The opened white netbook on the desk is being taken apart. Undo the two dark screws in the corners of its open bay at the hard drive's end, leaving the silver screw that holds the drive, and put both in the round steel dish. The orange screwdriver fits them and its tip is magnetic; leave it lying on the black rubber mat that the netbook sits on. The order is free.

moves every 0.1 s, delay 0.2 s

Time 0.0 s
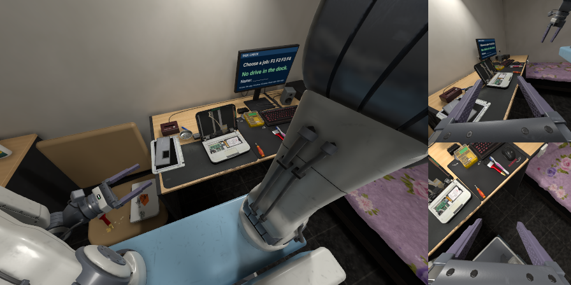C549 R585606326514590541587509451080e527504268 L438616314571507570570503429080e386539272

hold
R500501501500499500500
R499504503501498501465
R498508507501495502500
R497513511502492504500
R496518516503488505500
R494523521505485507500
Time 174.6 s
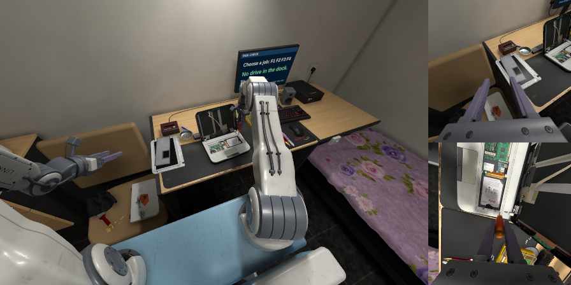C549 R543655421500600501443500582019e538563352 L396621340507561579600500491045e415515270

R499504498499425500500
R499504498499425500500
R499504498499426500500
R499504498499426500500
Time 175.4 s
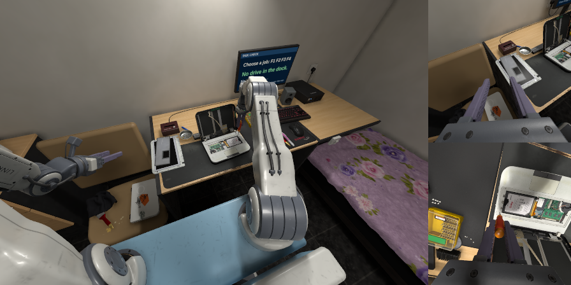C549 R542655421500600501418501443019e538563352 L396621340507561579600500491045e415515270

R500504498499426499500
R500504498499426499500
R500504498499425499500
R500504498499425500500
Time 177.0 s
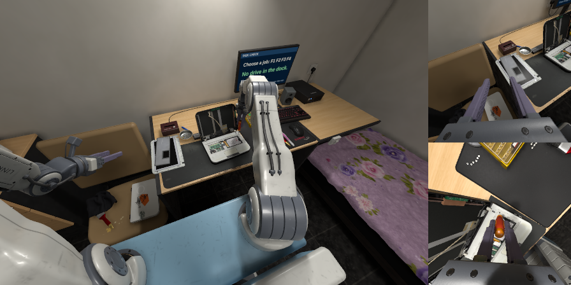C549 R542654420500600500558500419019e538563352 L396621340507561579600500491045e415515270

R500501501500576500500
R500501501500576500500
R500501501500576499500
R500500500500576499500
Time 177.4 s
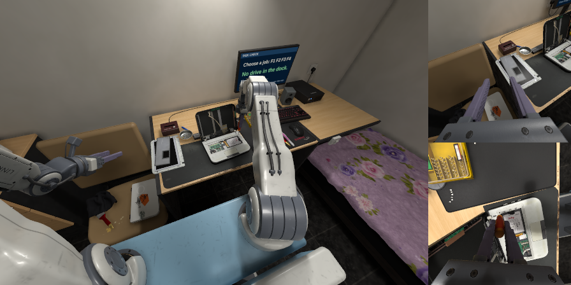C549 R542654421500600500491500400019e538563352 L396621340507561579600500491045e415515270

R500500500500576500500
R501499500500576500500
R501499500500576500500
R501499500500577500500
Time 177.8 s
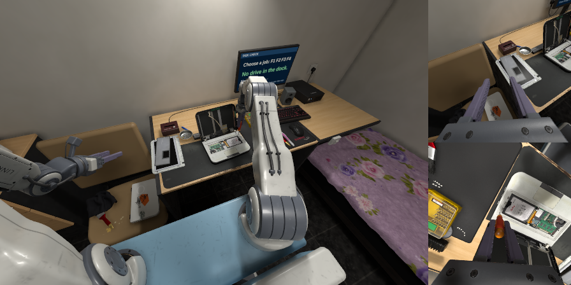C549 R542654421500600500422500438019e538564352 L396621340507561579600500491045e415515270

R501500500500577500500
R501500500500576500500
R500500500500576500500
R500500499500576500500
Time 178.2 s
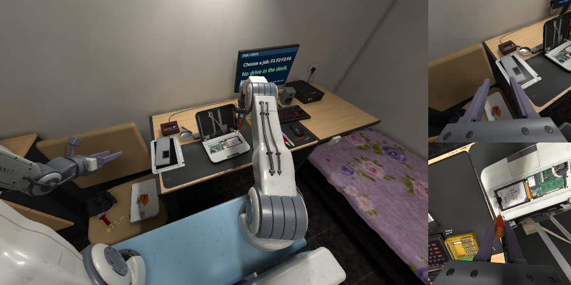C549 R543654421500600500401500514019e538564352 L396621340507561579600500491045e415515270

R500500499500576500500
R500500499500576500500
R500500500500576500500
R500501500500577500500
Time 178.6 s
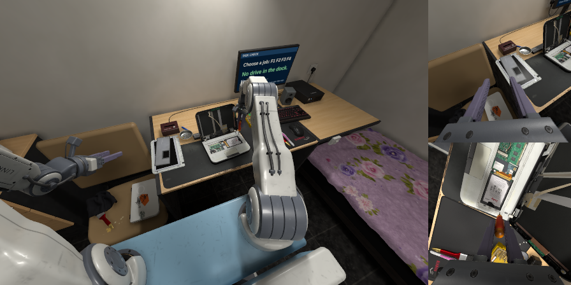C549 R543654420500600500451500587019e539564352 L396621340507561579600500491045e415515270

R500502499500573500500
R500504498500554500500
R500506498
R500506498
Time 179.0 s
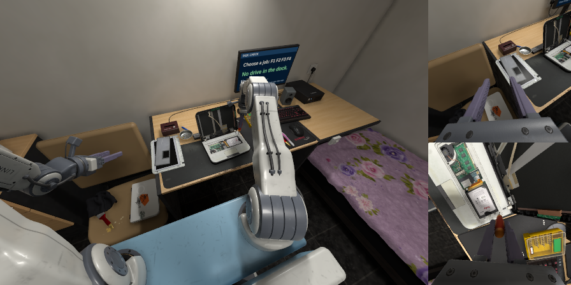C549 R543655420500600500520500598019e539564352 L396621340507561579600500491045e415515270

hold
hold
hold
hold
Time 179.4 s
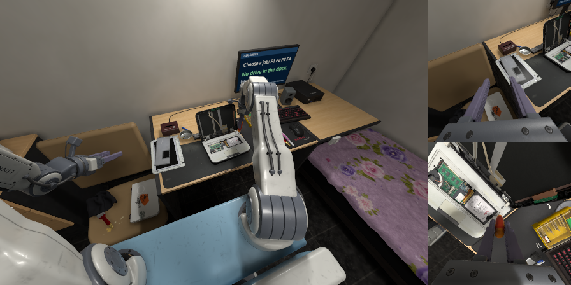C549 R543655420500600500545500589019e539564353 L396621340507561579600500491045e415515270

hold
R499505499500477499500
R499504499500455499500
R499504499500435500500
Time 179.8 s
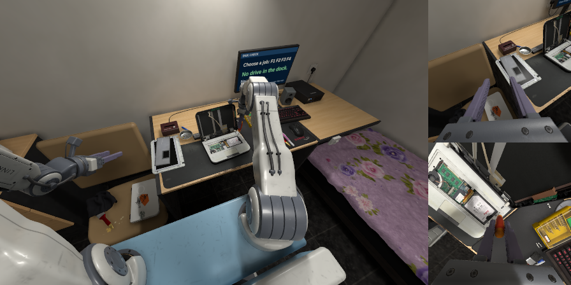C549 R543655420500600500545500589019e539563352 L396621340507561579600500491045e415515270

R500504499499427500500
R500504499499424500500
R500504499499423500500
R499504499499423500500
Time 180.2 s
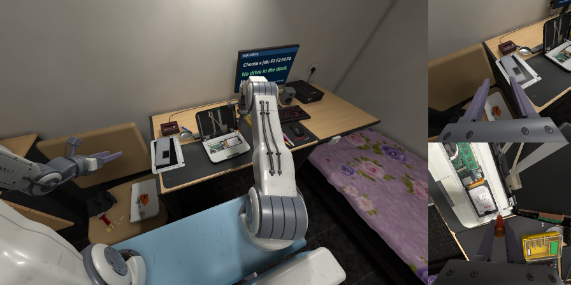C549 R543655420500600501484499599019e539563352 L396621340507561579600500491045e415515270

R499504499499422500500
R499504499499422500500
R499504498499422500500
R499504498499422500500
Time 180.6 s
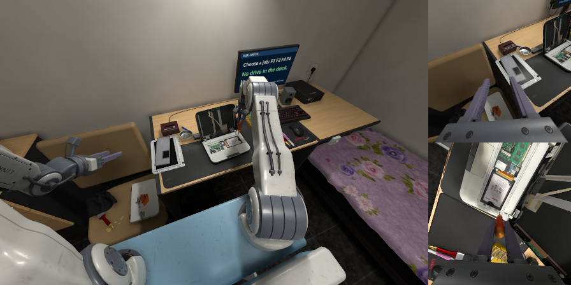C549 R543655421500600501417500556019e539563352 L396621340507561579600500491045e415515270

R499504498499422500500
R499504498499422500500
R499504498499423500500
R499504498499423499500
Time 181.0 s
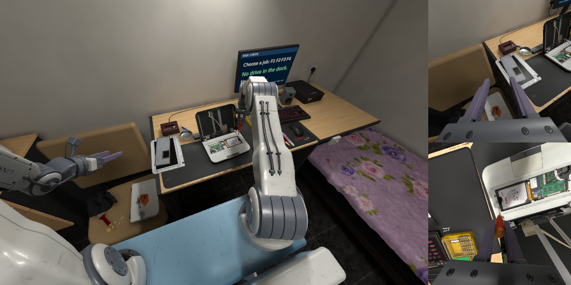C549 R542655421500600501401500488019e539563352 L396621340507561579600500491045e415515270

R500504498499423499500
R500504498499422499500
R500504498499422500500
R500504498499422500500
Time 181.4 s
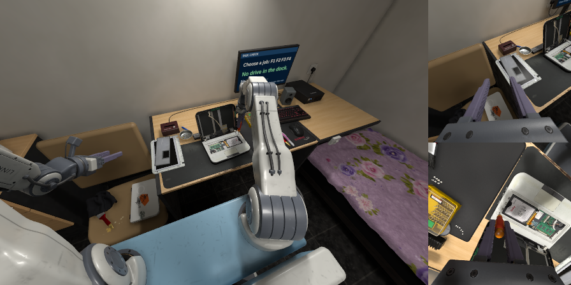C549 R542655421500600501448501414019e538563352 L396621340507561579600500491045e415515270

R500504498500422500500
R500504498500422500500
R501504498500422500500
R501504498499423500500
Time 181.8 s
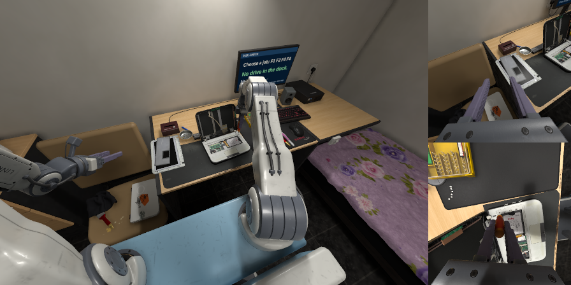C549 R542655420500600500517500402019e538564353 L396621340507561579600500491045e415515270

R501504498499426500500
R501499500500445500500
R501495501500471500500
R500494501500508500500
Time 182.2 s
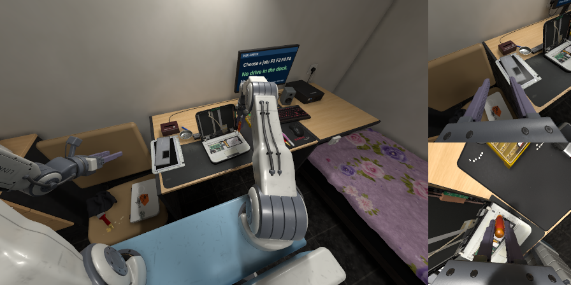C549 R542655420500600500583500444019e538563352 L396621340507561579600500491045e415515270

R500494501500539500500
R500497501500560500500
R500500501500570500500
R500501501500574500500
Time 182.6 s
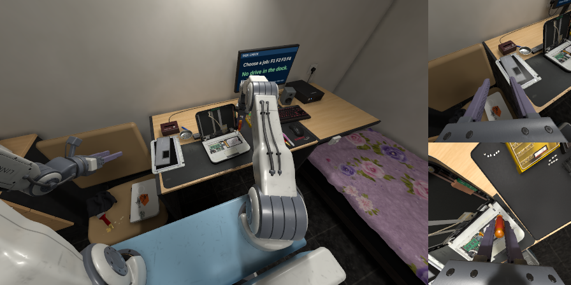C549 R542654420500600500584500446019e538563352 L396621340507561579600500491045e415515270

R500501500500576500500
R500501500500576500500
R500501500499576500500
R500500500499576500500
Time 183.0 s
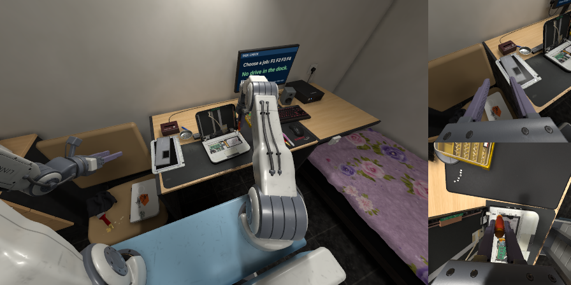C549 R542654421500600501532501405019e538563352 L396621340507561579600500491045e415515270

R500500500499576500500
R500500500500577500500
R500500501500577499500
R501500501500576499500
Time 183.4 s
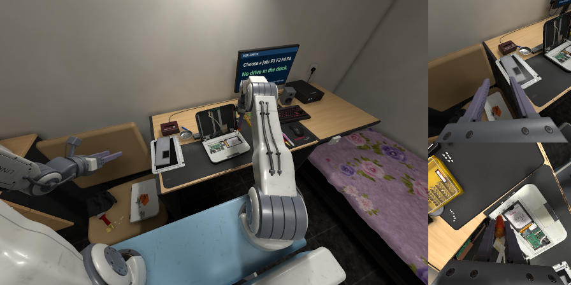C549 R542654421500600500453500412019e538564352 L396621340507561579600500491045e415515270

R501500500500576500500
R501500500500576500500
R501500500500576500500
R500499500500576500500
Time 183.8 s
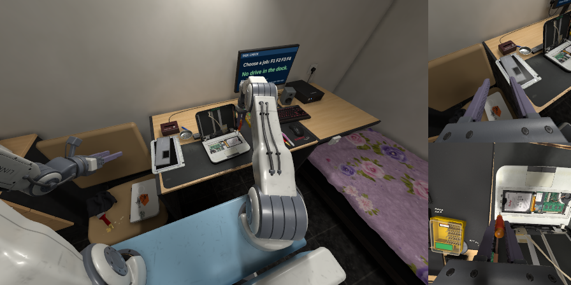C549 R543654421500600500401500484019e539564352 L396621340507561579600500491045e415515270

R500500499500576500500
R500500499500577500500
R500500499500577500500
R500500500500576500500
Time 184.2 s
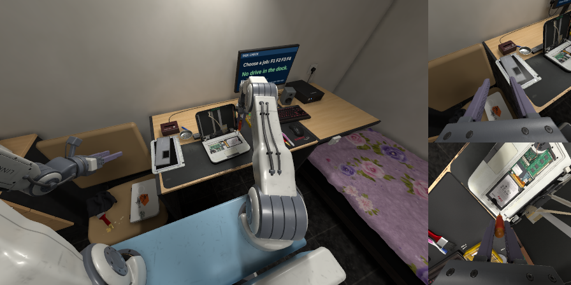C549 R543654421500600500415500552019e539564352 L396621340507561579600500491045e415515270

R500500500500576500500
R500501500500576499500
R500502499500573499500
R500504498500554500500
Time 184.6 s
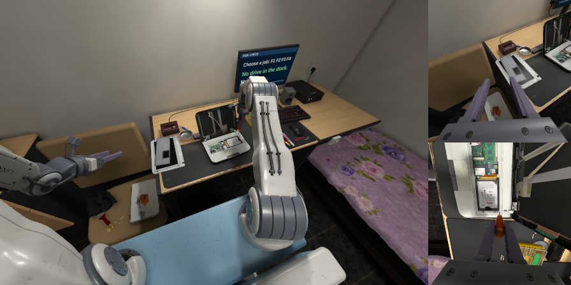C549 R543654421500600500479500598019e539564352 L396621340507561579600500491045e415515270

R500506498
R500505498
R500505498
hold
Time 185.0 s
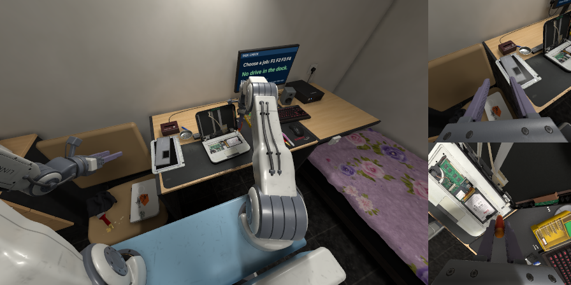C549 R543655420500600500542500591019e539564352 L396621340507561579600500491045e415515270

hold
hold
hold
hold
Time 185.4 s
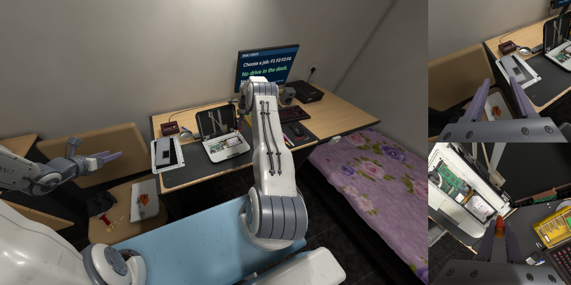C549 R543655420500600501546500589019e539563352 L396621340507561579600500491045e415515270

R500505499499477500500
R499504499499455500500
R499504499499435500500
R499504499500427500500
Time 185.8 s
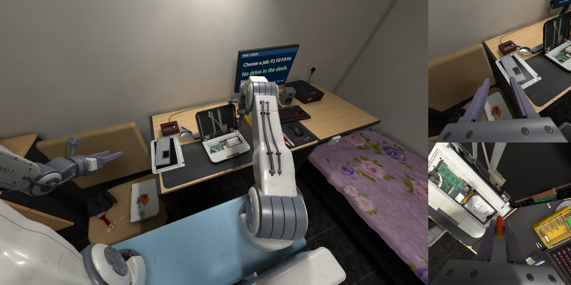C549 R543655420500600501543500590019e539563352 L396621340507561579600500491045e415515270

R499504499500424500500
R499504499499423500500
R499504499499422500500
R499504499499422500500
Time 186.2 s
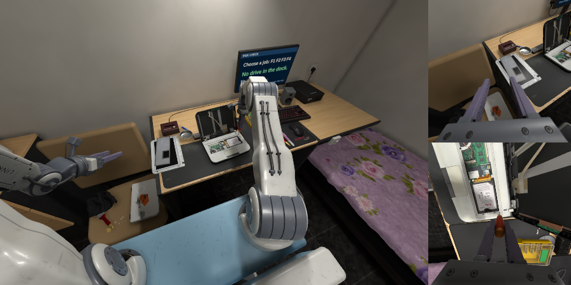C549 R543655420500600501474499597019e539563352 L396621340507561579600500491045e415515270

R499504498499422500500
R499504498499423500500
R499504498499423500500
R499504498499422500500
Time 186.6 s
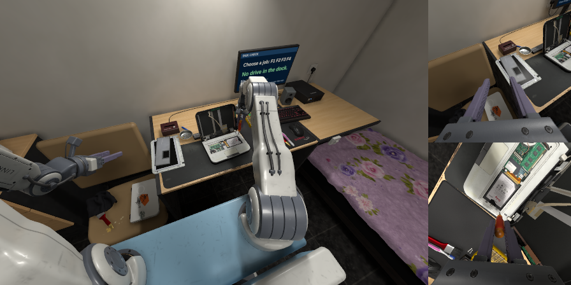C549 R543655421500600501412500547019e538563352 L396621340507561579600500491045e415515270

R499504498499422500500
R499504498499422500500
R500504498499422500500
R500504498499422500500
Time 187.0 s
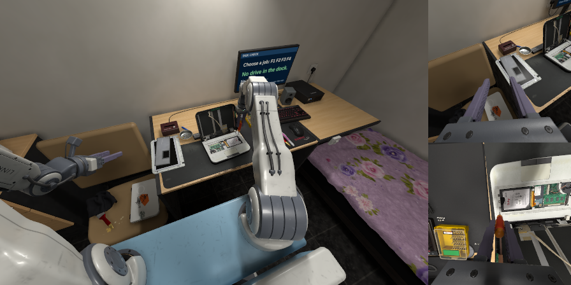C549 R542655421500600501409500459019e538563352 L396621340507561579600500491045e415515270

R500504498499423500500
R500504498499423500500
R500504498499423499500
R500504498500422499500
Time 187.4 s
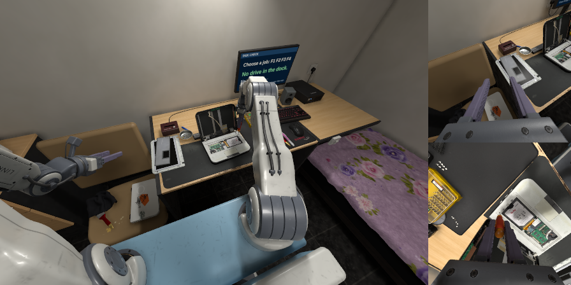C549 R542655421500600501458501409019e538563352 L396621340507561579600500491045e415515270

R500504498500422500500
R500504498500422500500
R501504498499422500500
R501504498500426500500
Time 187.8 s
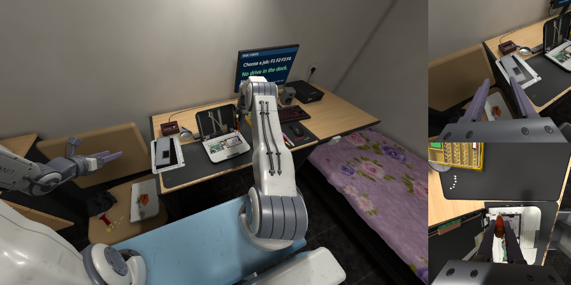C549 R542655420500600501537501407019e538563352 L396621340507561579600500491045e415515270

R501499500500445500500
R501495501500471500500
R500494501499508500500
R500495501500539500500
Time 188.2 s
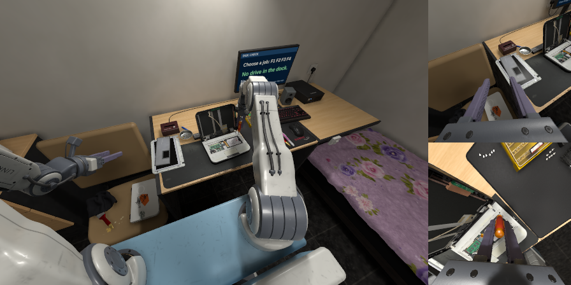C549 R542655420500600501591500459019e538563352 L396621340507561579600500491045e415515270

R500497501500561500500
R500500501500571500500
R500500501500574500500
R500501500500575500500
